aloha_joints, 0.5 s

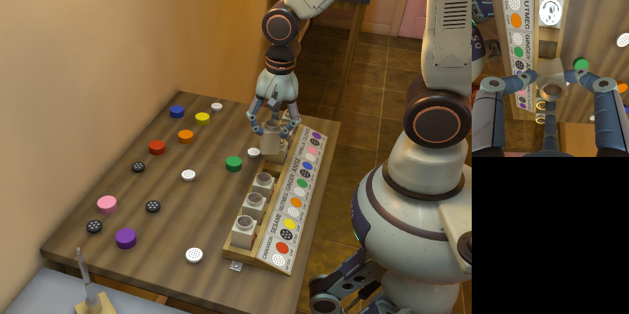R joints 18 -1 136 3 38 19, 284 -94 1008, 0 -1 -100, 78 -63 1, 44, tips 0 -30 146, 26 15 146, -25 15 146. Torso joints 289. Base. Camera 351 750 1570, 1 -79 -61, -100 -5 4
[0.310, -0.024, 2.373, 0.049, 0.671, 0.332, 0.31, 0.000, -0.030, 0.146, 0.026, 0.015, 0.146, -0.025, 0.015, 0.146, 0.289, 0.000, 0.000, 0.000]

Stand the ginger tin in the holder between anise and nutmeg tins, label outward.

[0.234, 0.075, 2.448, 0.051, 0.501, 0.754, 0.20, 0.000, -0.015, 0.140, 0.007, 0.002, 0.137, -0.006, 0.002, 0.137, 0.289, 0.000, 0.000, 0.000]
